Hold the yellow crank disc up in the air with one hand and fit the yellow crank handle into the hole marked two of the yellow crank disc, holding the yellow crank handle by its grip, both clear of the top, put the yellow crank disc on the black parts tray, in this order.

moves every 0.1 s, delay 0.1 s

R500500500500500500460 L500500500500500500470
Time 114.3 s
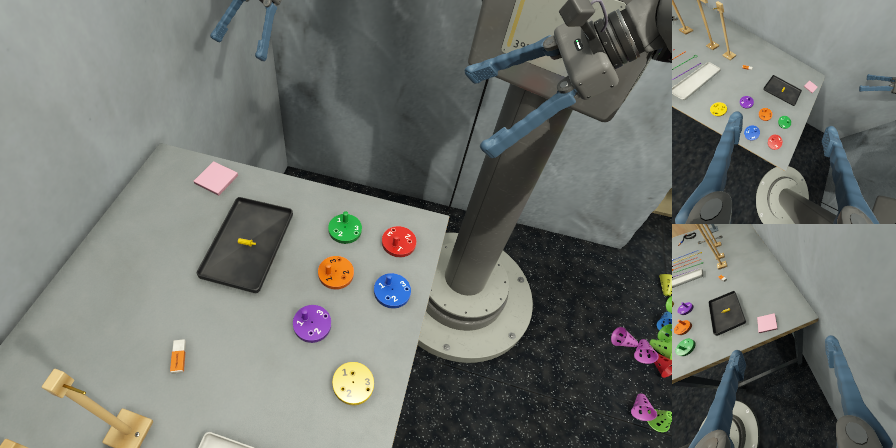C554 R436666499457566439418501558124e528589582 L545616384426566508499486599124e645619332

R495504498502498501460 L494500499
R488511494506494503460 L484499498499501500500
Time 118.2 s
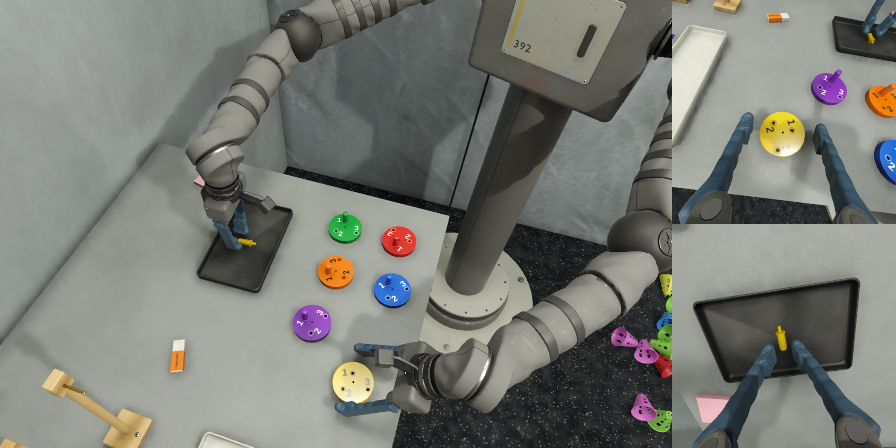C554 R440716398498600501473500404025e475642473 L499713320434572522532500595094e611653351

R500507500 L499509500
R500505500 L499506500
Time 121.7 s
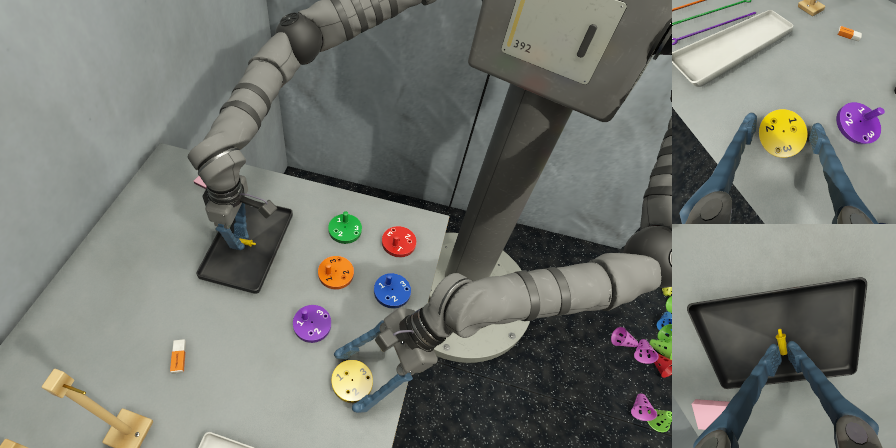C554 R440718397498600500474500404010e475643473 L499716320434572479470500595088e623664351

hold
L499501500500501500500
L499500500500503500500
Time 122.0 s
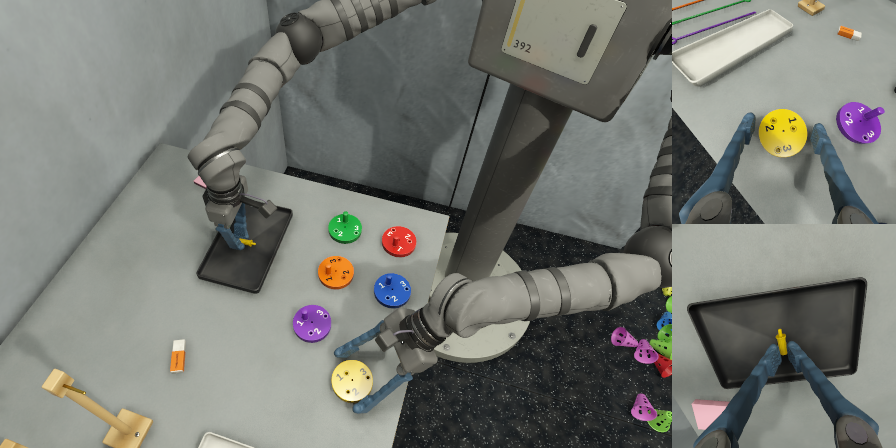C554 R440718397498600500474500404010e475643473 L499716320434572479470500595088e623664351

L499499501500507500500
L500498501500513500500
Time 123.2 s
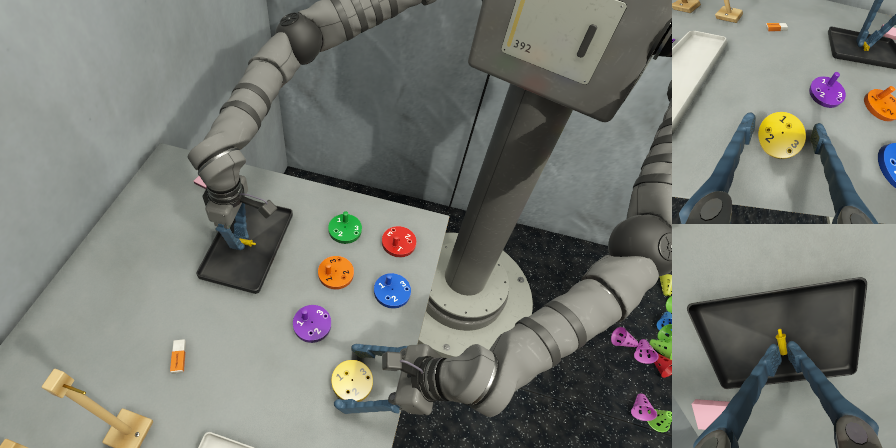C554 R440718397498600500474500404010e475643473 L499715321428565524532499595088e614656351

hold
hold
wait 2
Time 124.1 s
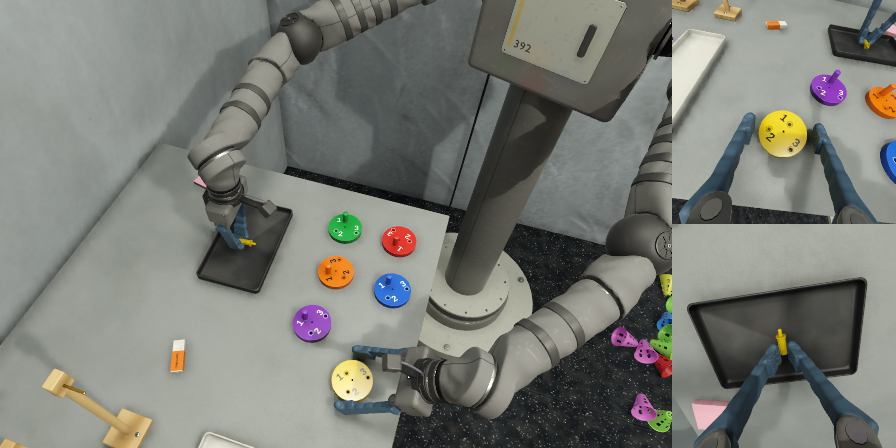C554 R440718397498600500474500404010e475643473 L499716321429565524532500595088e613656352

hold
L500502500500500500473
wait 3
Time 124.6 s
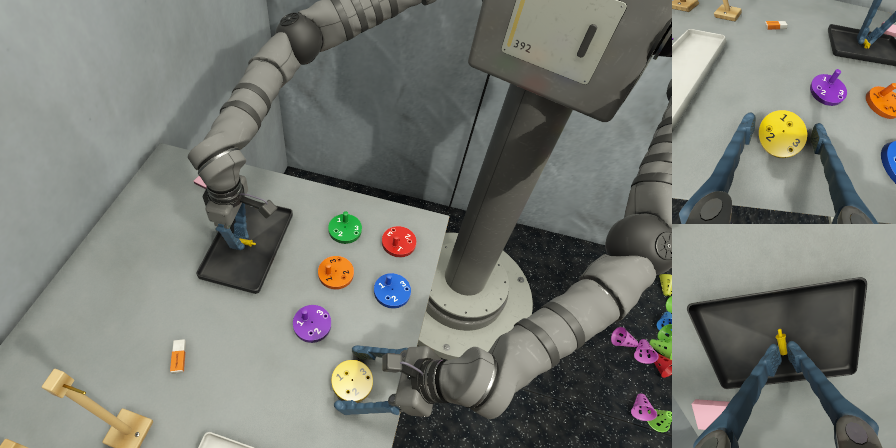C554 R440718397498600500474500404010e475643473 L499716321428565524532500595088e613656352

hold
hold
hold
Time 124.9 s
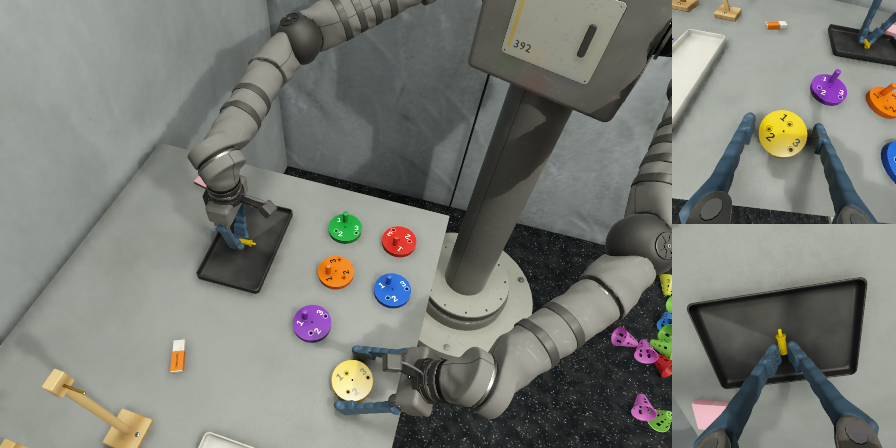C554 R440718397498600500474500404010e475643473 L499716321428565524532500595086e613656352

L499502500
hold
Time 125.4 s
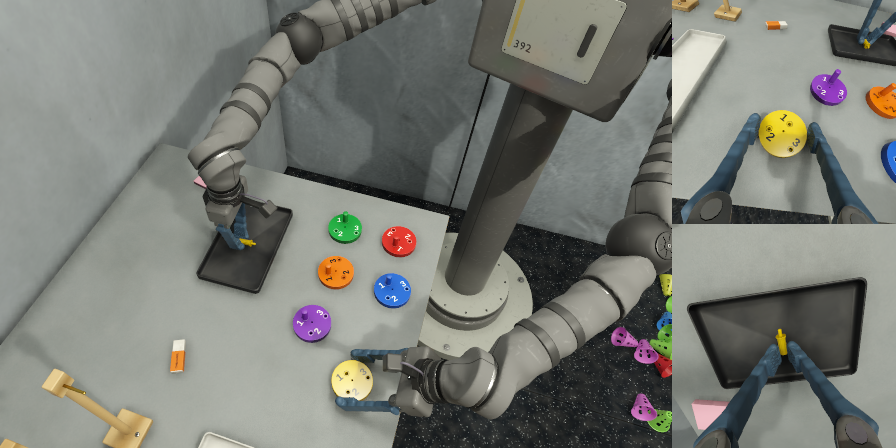C554 R440718397498600500474500404010e475643473 L499716321428565524532500595073e613656352

R504473500499498501500 L502475504
R507459500496495501500 L504462507502501499500
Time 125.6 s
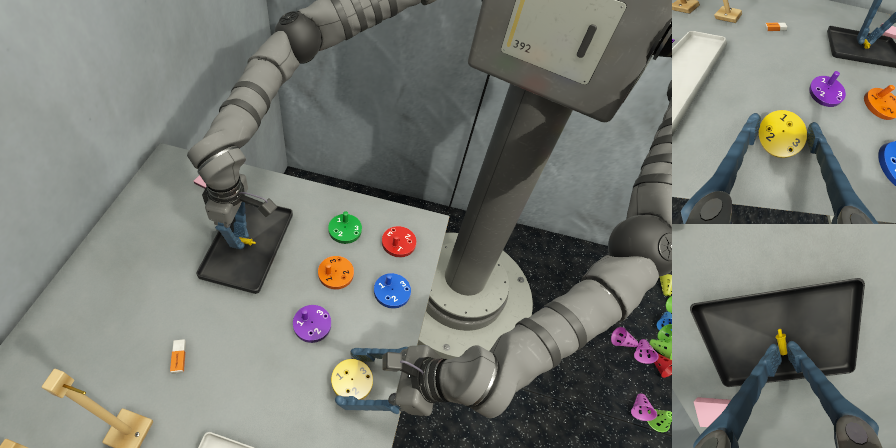C554 R441716397498600500474500404010e475643473 L499714321428565524532500595073e613656351

R513446500492488502500 L504451515504504499500
R518438500487482503500e487484541 L505444522507506498500
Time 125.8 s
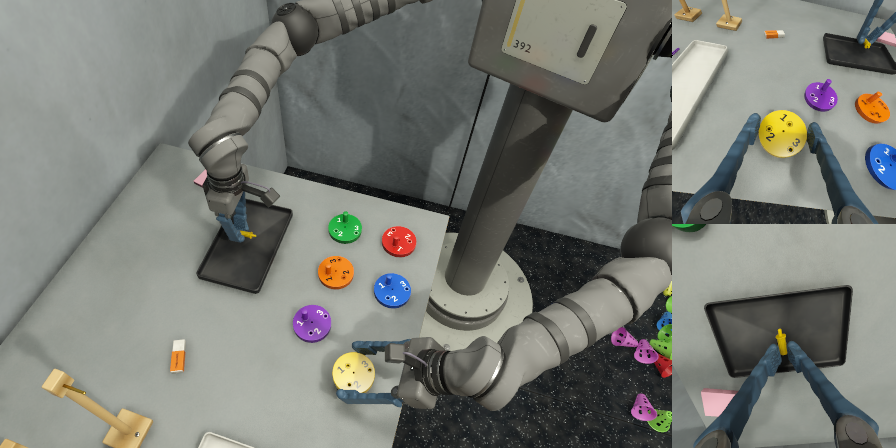C554 R442708397496600498477497403010e473640476 L500707322429566525532499595073e617655349

R524434499484477504500 L505441530509508497500
R529434499482474506500 L504440535511510497500
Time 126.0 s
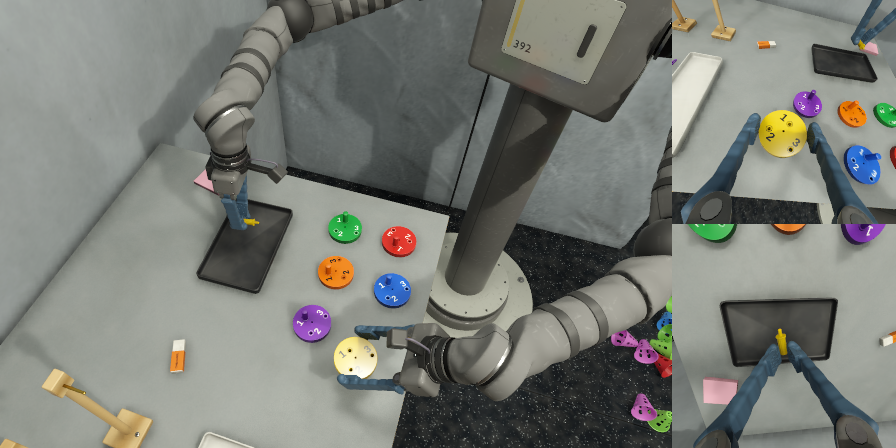C554 R445697397494599489489488401010e471637483 L500697326430565530536495593073e619651346

R532435499481473508500 L503441539512512497500
R534435499481473510500 L503443543513513496500
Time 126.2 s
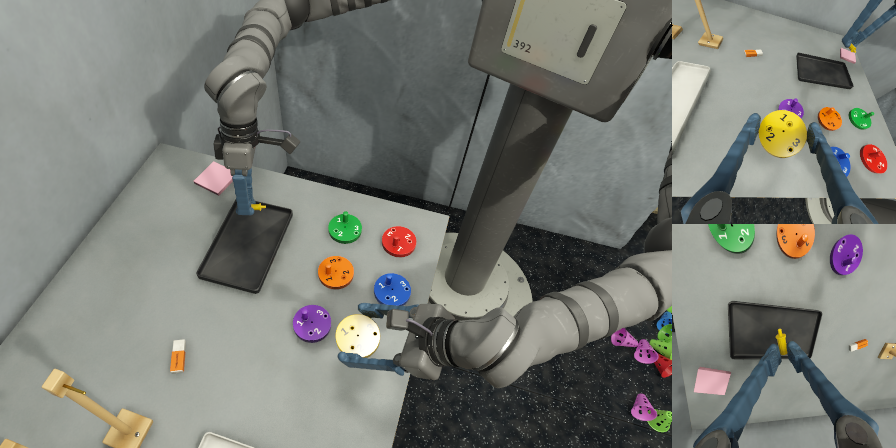C554 R450685397492597477505477403010e469634491 L501687333434565538541488591073e620647344

R536437499481473512500 L503446547514514495500e483478500
R537439498481473513500 L502448549515514495500
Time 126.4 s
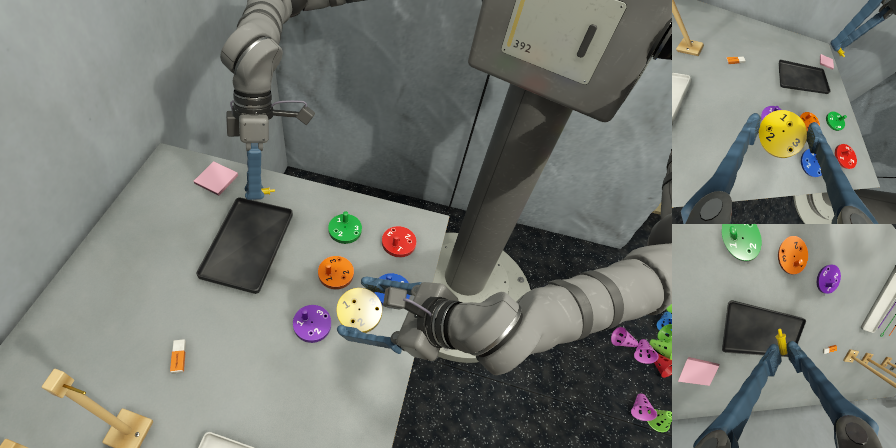C554 R456674397491593465522467408010e468632500 L502677340438563547547481586073e619643343

R539441497481474515500 L502449551516515495500
R539441496481475517500e502495528 L502449553517516494500
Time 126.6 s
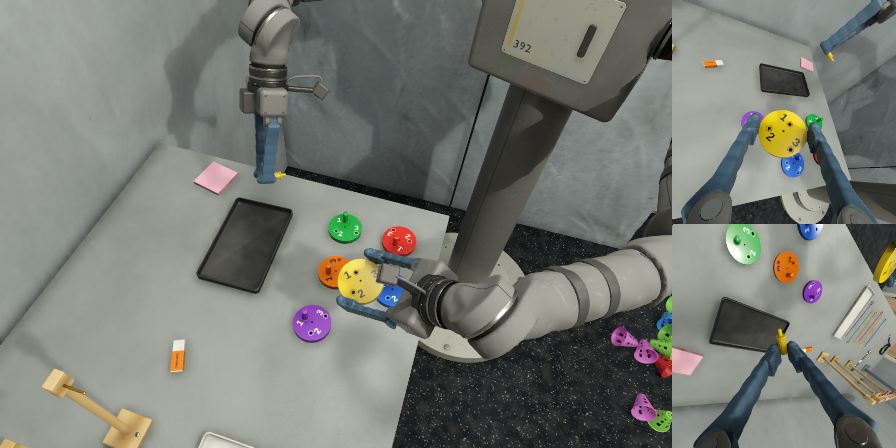C554 R463663396489587453540460417010e468630506 L502668349445560558553472580073e616639343

R541442496481476519500 L503451556518518494500
R542443496482478520500 L503453559518519493500
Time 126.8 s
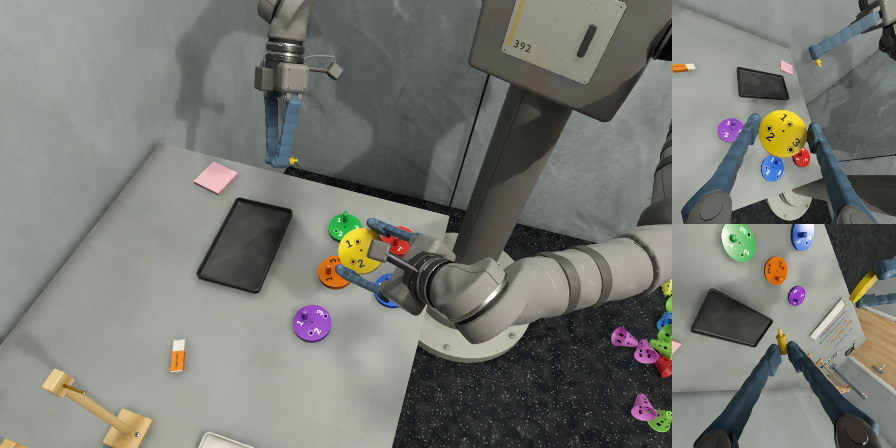C554 R470653396488580442556457429010e469628511 L503659358453556568559462571073e612635344

R542446495482480520500 L504456561519520493500
R540450493484482520500 L504459560518519493500
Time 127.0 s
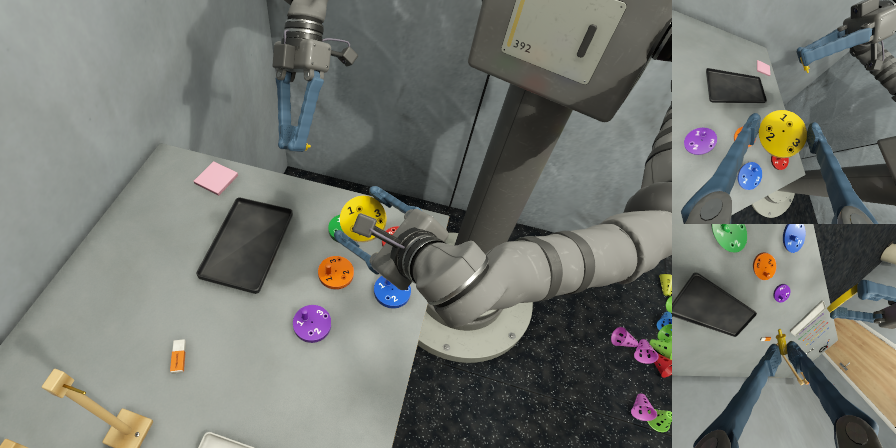C554 R477643395486572432570458442010e469627515 L503651368464549579565453559073e606631346

R535459493486485517500 L504467554516517493500
R529467493489488514500 L503475546513514494500
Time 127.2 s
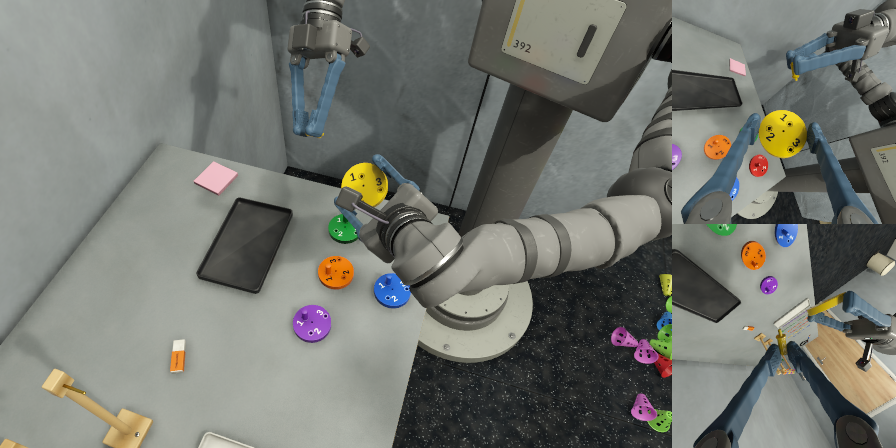C554 R484635394486563424580462454010e469626517 L504644379475542587569444546073e599628350

R521478494492492510500 L502484535510510496500
R514486495495495506500 L502490524506507497500
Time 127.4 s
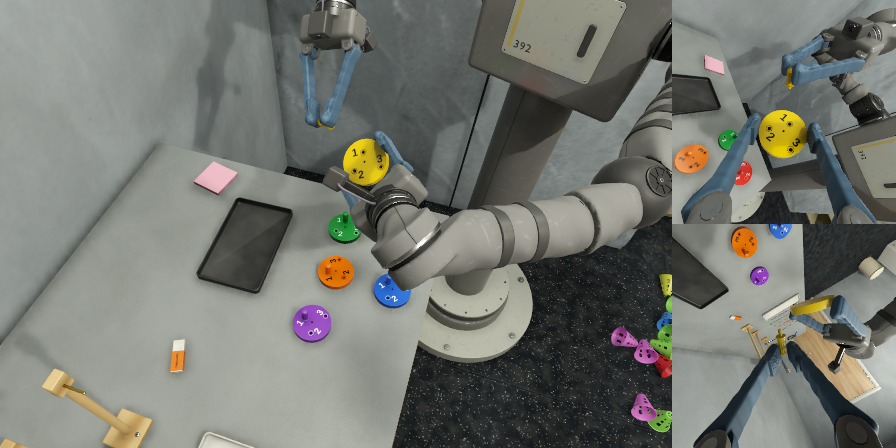C554 R489629393486557419586467462010e469625516 L505640387484536592570438536073e594626353

L501496513
R503497498499499501500
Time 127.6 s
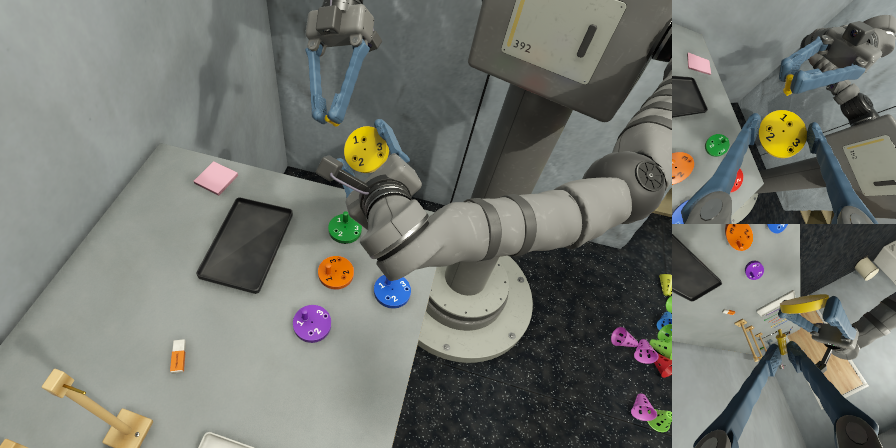C554 R491627392486554417588469465010e469625516 L505638390488533594570436531073e592626356

L500500502501500500500
hold
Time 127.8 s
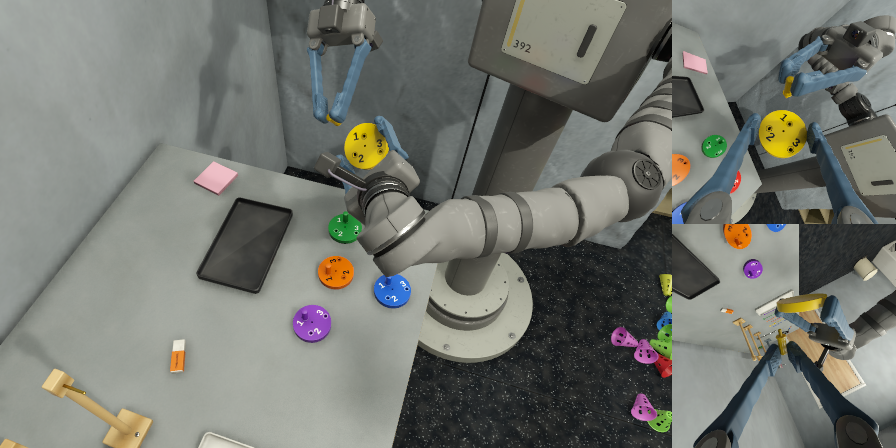C554 R492626392486554417588469465010e469625515 L505638391489532594570436531073e591626356

hold
hold
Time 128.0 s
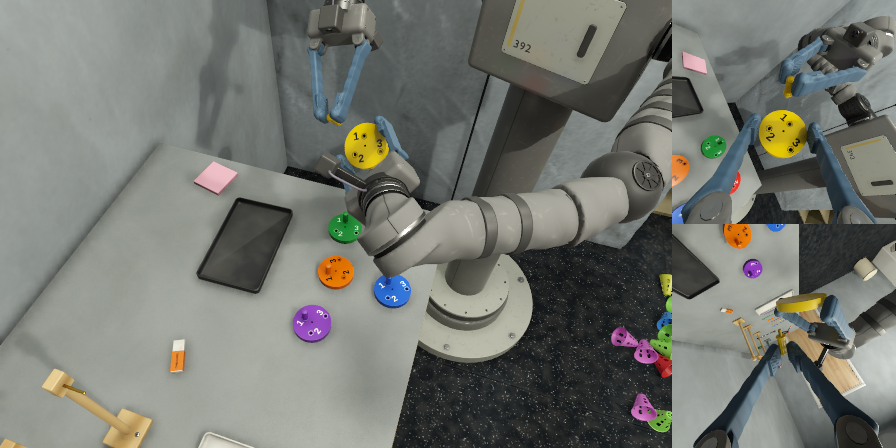C554 R492626391486554417588469465010e469625515 L505638391489532594570435530073e591627356

hold
R501503495
R503506489
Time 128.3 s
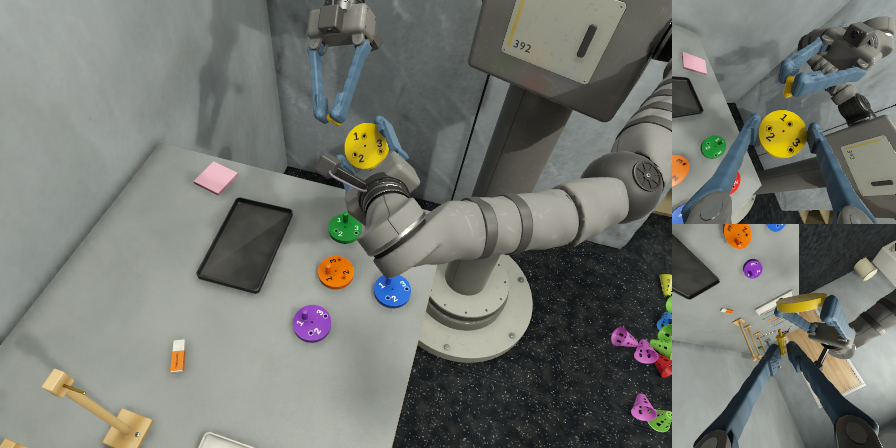C554 R492626391486554417588469465010e469625515 L505638391489532594570435530073e591627356

R506510482
R507513479
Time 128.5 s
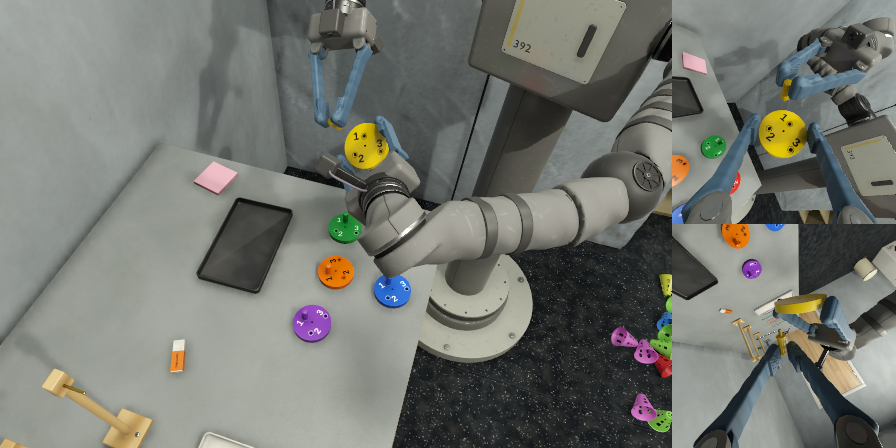C554 R492628389486554417588469465010e469626514 L505638391489532594570435530073e591627356

R508514481499501500500
R508514484
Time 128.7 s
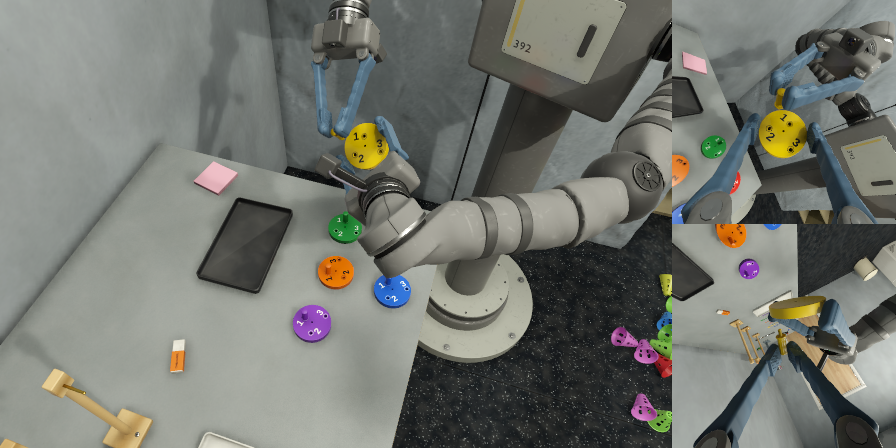C554 R494630385486554417588469465010e468627510 L505638391489532594570435530073e591627356

R508512490
R507511495
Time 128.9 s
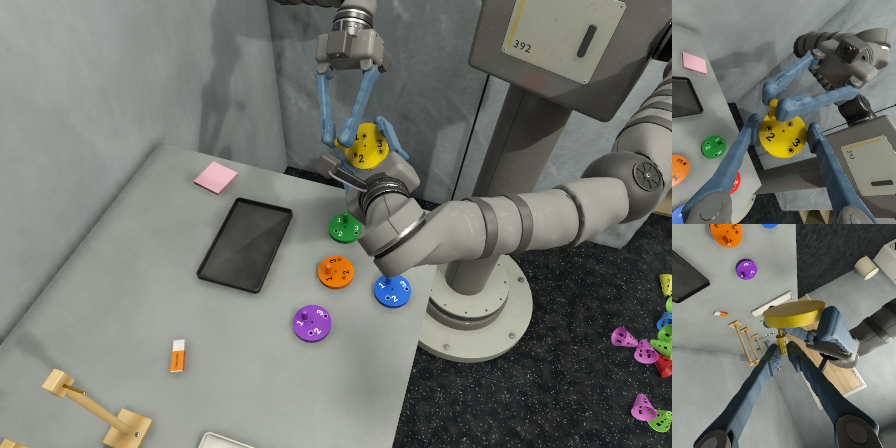C554 R495632383486553417588468465010e468629506 L505638391489532594570435530073e591627356

R505509500
R504506501
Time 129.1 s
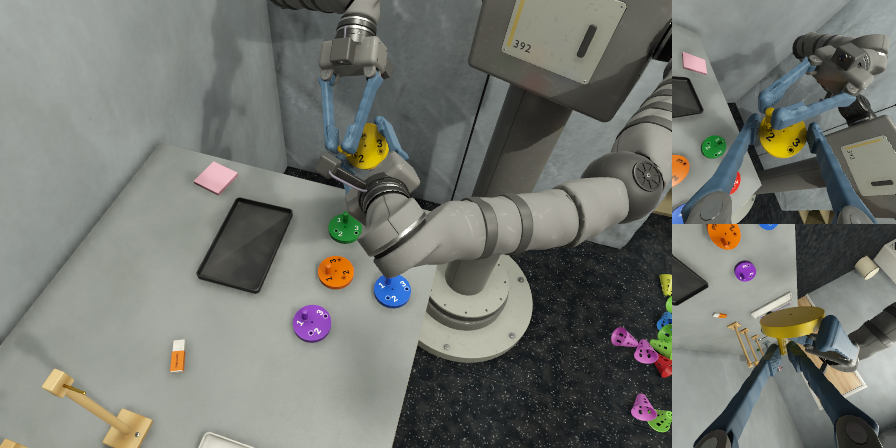C554 R496634382486553417588468465010e468630505 L505638391489532594570435530073e591627356

hold
R501501501
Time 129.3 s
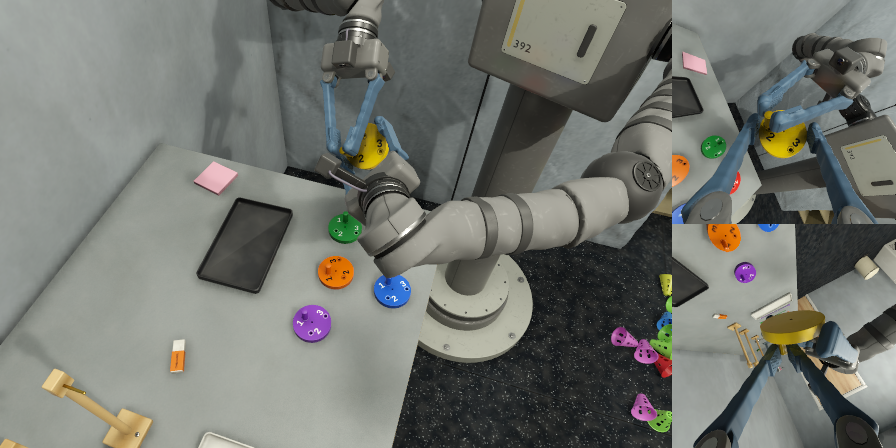C554 R497635382486553417588468465010e468631505 L505638391489532594570435530073e591627356

hold
hold
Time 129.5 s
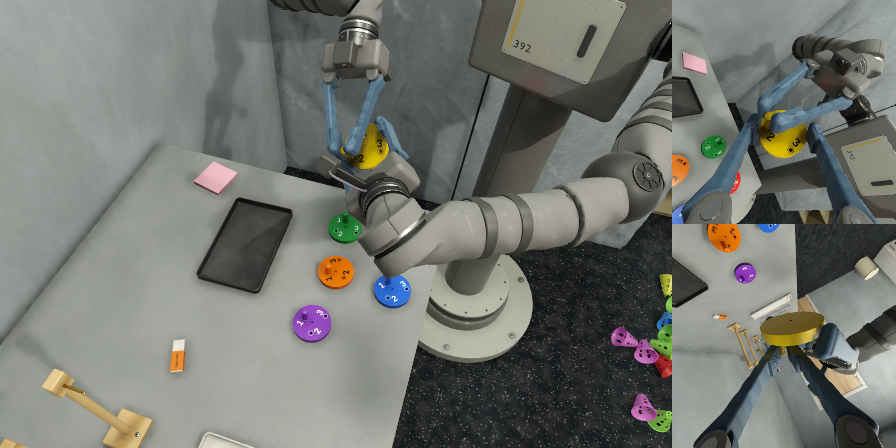C554 R497635382486553417588468465010e468631505 L505638391489532594570435530073e591627356

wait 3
R501500500
R501501500500499500500
R502502500
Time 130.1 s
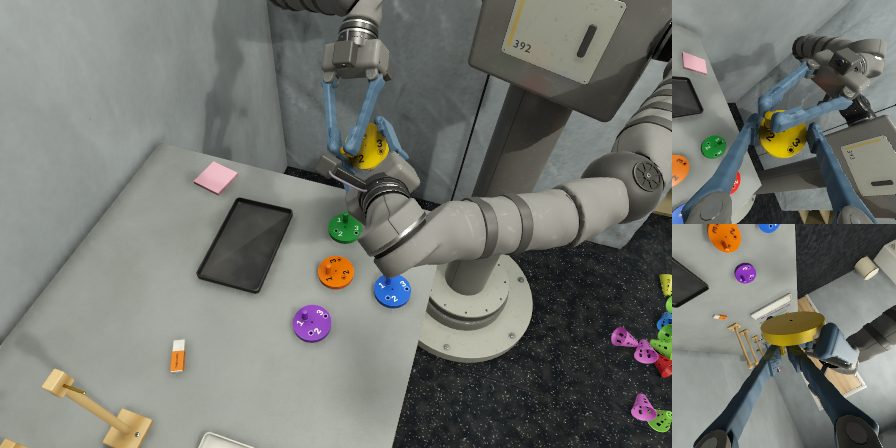C554 R497635383486553417588468465010e468631505 L505638391489532594570435530073e591627356

R501502501
R502503502
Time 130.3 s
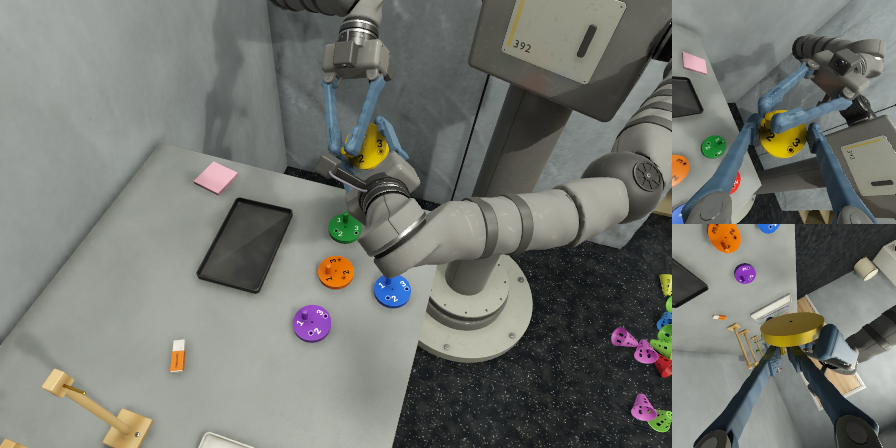C554 R497636383486553416588468465010e469631505 L505638391489532594570435530073e591627356

R502503502
R502503502
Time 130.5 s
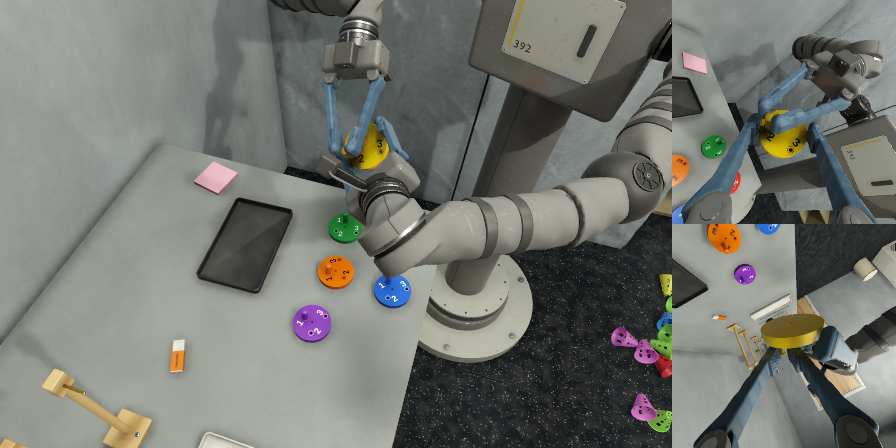C554 R497636383486553416588468466010e469631506 L505638391489532594570435530073e591627356

R502503502
hold
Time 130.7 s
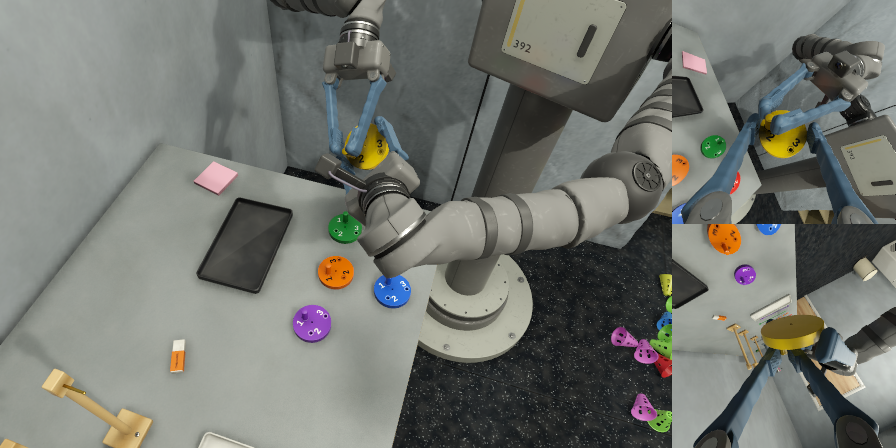C554 R498636383486553416588468466010e469631506 L505638391489532594570435530073e591627356

L500499499
hold
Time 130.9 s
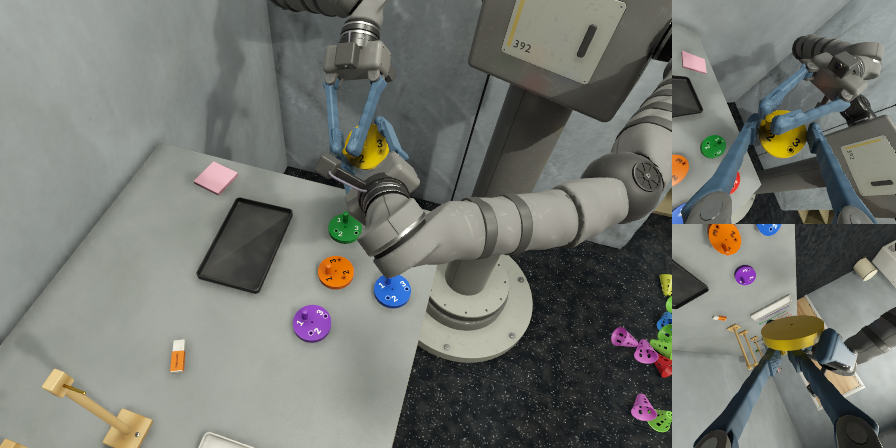C554 R498637383486553416588468466010e469631506 L505639392489532594570435530073e591627356

hold
R502503502
R503505503
R503505503
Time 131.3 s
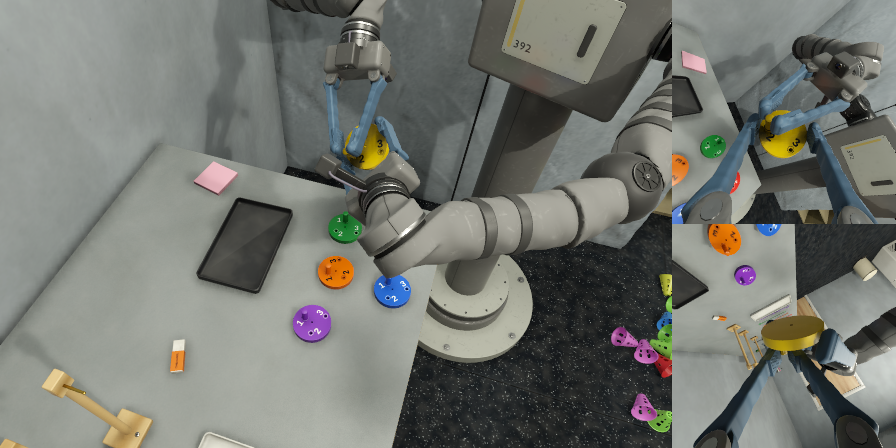C554 R498637383486553416588468466010e469631506 L505639392489532594570435530073e591627356

hold
R501501500
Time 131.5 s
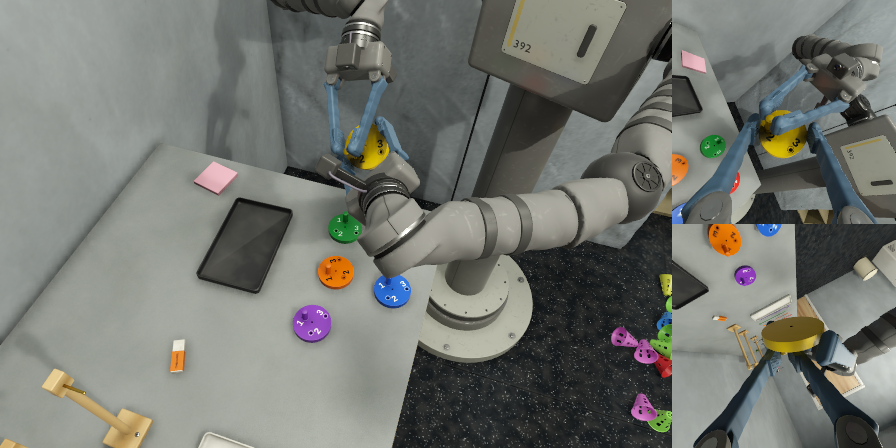C554 R498637384486553416588468466010e469632507 L505639392489532594570435530073e591627356

R499499498 L499498498500500501511
R499498498
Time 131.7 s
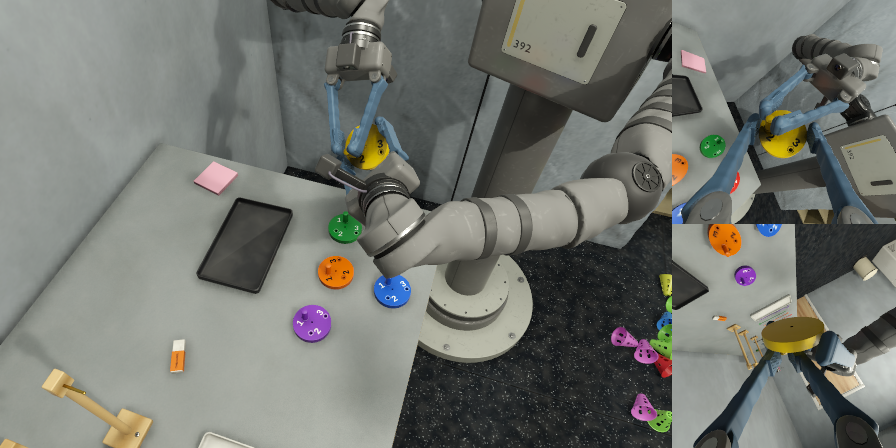C554 R498637384486553416588468466010e469632507 L505639392489532594570435530073e591627356

hold
hold
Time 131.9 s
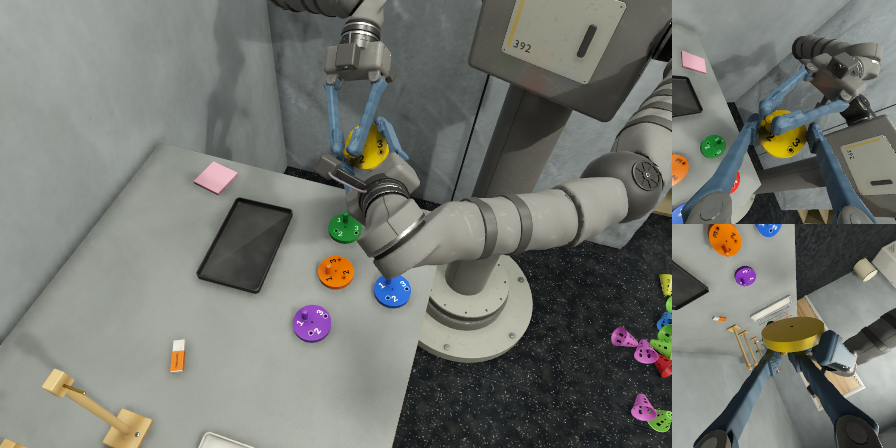C554 R498637383486553416588468466010e469631506 L505638391489531594570435530073e591627356

hold
hold
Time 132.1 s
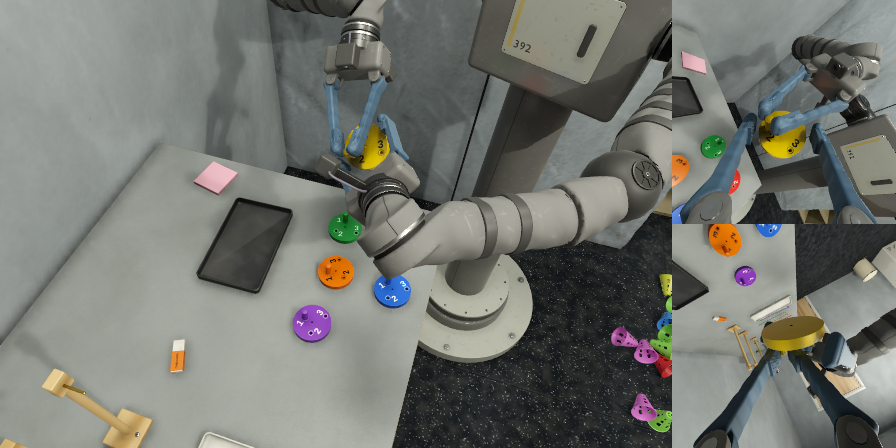C554 R498637383486553416588468466010e469631506 L505638391489532594570435530084e591626356

hold
L501502503503500497500
L502503506508500494500
L503505509513500492500
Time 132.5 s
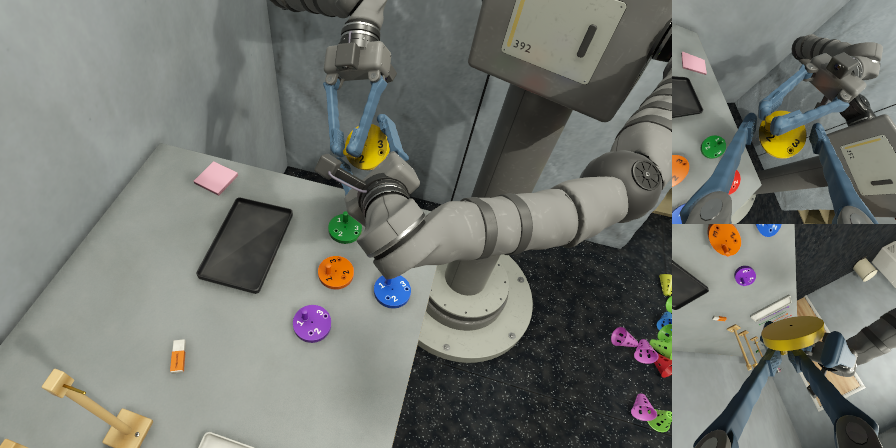C554 R498637383486553416588468466010e469631506 L505638391489531594570435529084e591627356

L503506510515500490500
L503506509513500491500
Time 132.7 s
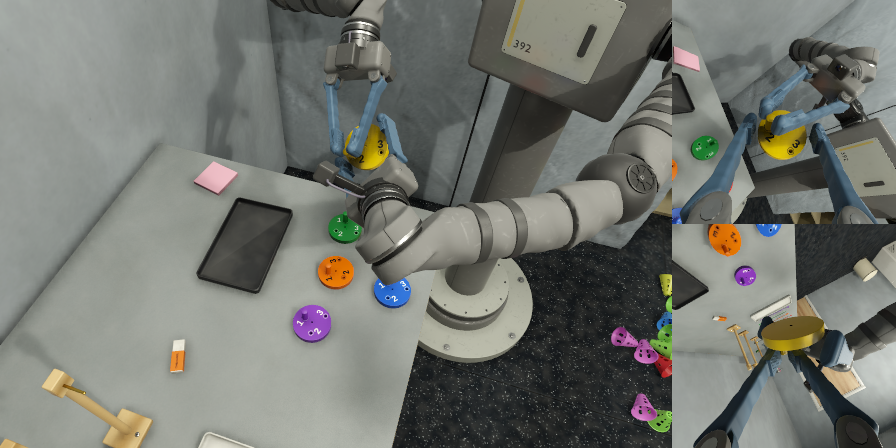C554 R498637383486553416588468465010e469631506 L506639393490525596567430525084e591629357

L502504506509500494500
L501502503505500497500
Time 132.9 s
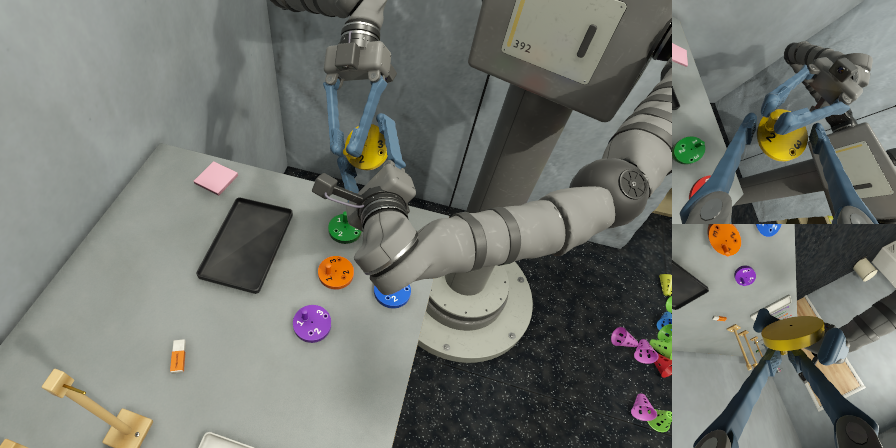C554 R498637383486553416588468465010e469631506 L506640395492517598562424518084e590633358

hold
hold
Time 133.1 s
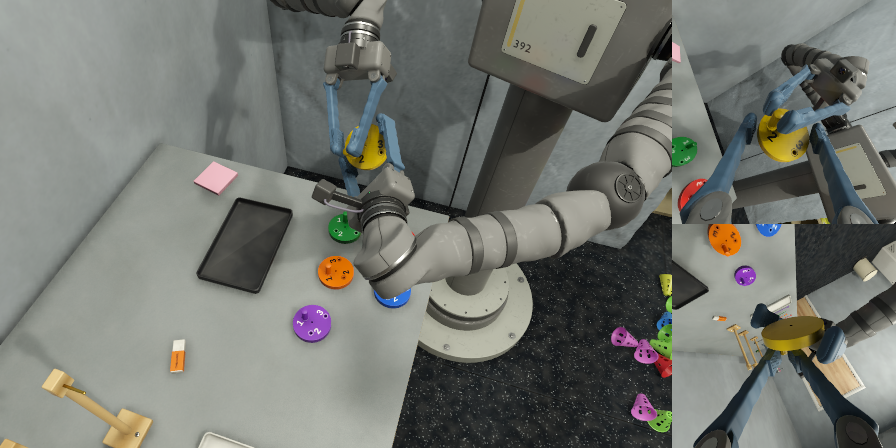C554 R498637383486553416588468466010e469631506 L507641395492513599560422516084e590634359

L500500500500500500477
hold
hold
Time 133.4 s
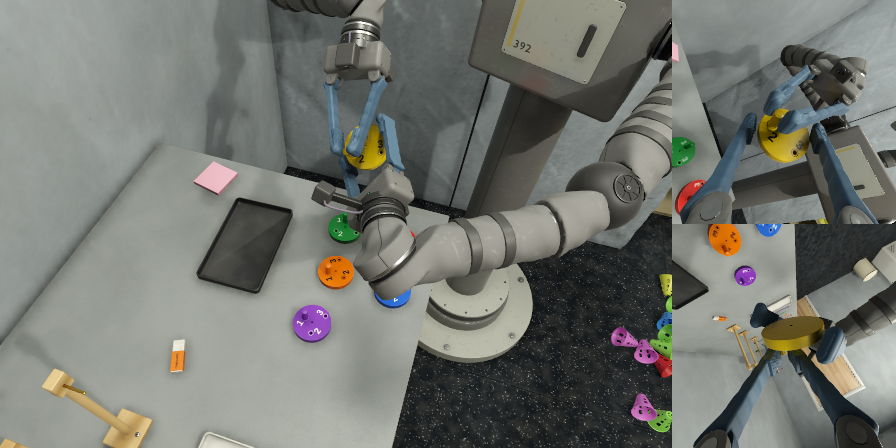C554 R498637383486553416588468466010e469631506 L506641395492513599560421515084e590635359

hold
hold
